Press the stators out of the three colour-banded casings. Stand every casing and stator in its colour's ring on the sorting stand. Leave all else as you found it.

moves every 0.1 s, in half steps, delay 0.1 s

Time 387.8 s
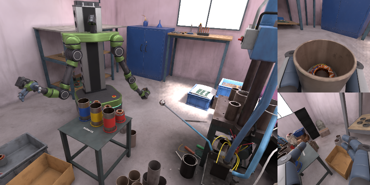C526 R324625483545514412414531461095t500443646i512556647m488556647e324672582 L527748775474508596597500526029t500526644i512480643m488480643e478674694

hold
hold
hold
hold
hold
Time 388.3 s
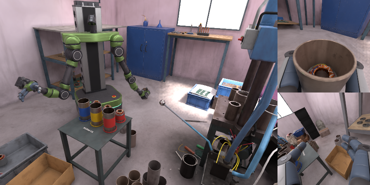C526 R324625483545514412414531461095t500444646i512556647m488556647e324672582 L527748775475509596597500526029t500525643i512480643m488479643e478674694

hold
L499498503
L498492504
L498484504
L500472500
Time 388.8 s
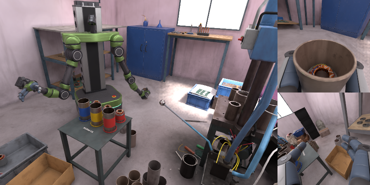C526 R324625483545514412414531461095t500443646i512556647m488556647e324672582 L527748775475509596597500526029t500526643i512480643m488480643e477675694

L510452482502500503500
L526434455505504504500i500515496m500516496
L540436421506508506500
L545444394506512506500
